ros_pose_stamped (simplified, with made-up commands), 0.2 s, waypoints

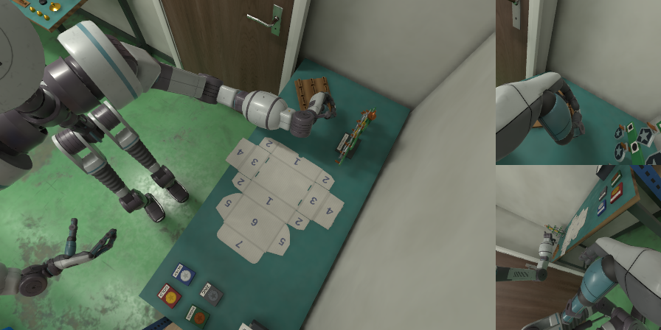R 236 -210 85, -56 83 -3, 81 53 -26, 119, tips 21 -14 152, 30 130 154, 6 130 155. L 490 865 80, 43 66 -61, 83 -56 -3, 0, tips 24 -43 133, 27 -72 135, 9 -55 79. Base. Camera 739 139 1183, -26 22 -94, 67 75 0
right_pose: {position: {x: 0.2359, y: -0.2097, z: 0.0847}, orientation: {x: -0.418, y: -0.582, z: -0.245, w: 0.653}}
right_gripper: {position: 0.1190}
right_thumb: {thumb_x: 0.0214, thumb_y: -0.0136, thumb_z: 0.1519}
right_index: {index_x: 0.0299, index_y: 0.1296, index_z: 0.1536}
right_middle: {middle_x: 0.0058, middle_y: 0.1303, middle_z: 0.1545}
left_pose: {position: {x: 0.4902, y: 0.8654, z: 0.0802}, orientation: {x: -0.796, y: -0.414, z: -0.384, w: 0.217}}
left_gripper: {position: 0.0002}
left_thumb: {thumb_x: 0.0240, thumb_y: -0.0432, thumb_z: 0.1331}
left_index: {index_x: 0.0268, index_y: -0.0724, index_z: 0.1354}
left_middle: {middle_x: 0.0088, middle_y: -0.0552, middle_z: 0.0794}
base: {forward: 0.0000, left: 0.0000, turn_left: 0.000}

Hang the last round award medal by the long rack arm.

right_pose: {position: {x: 0.2361, y: -0.2103, z: 0.0843}, orientation: {x: -0.418, y: -0.582, z: -0.245, w: 0.653}}
right_thumb: {thumb_x: 0.0212, thumb_y: -0.0135, thumb_z: 0.1519}
right_index: {index_x: 0.0300, index_y: 0.1295, index_z: 0.1536}
right_middle: {middle_x: 0.0057, middle_y: 0.1302, middle_z: 0.1545}
left_pose: {position: {x: 0.5515, y: 0.7910, z: 0.0790}, orientation: {x: -0.832, y: -0.331, z: -0.414, w: 0.163}}
left_gripper: {position: 0.0004}
left_thumb: {thumb_x: 0.0252, thumb_y: -0.0489, thumb_z: 0.1305}
left_index: {index_x: 0.0279, index_y: -0.0664, index_z: 0.1325}
left_middle: {middle_x: 0.0088, middle_y: -0.0552, middle_z: 0.0793}
base: {forward: 0.0001, left: 0.0003, turn_left: 0.000}
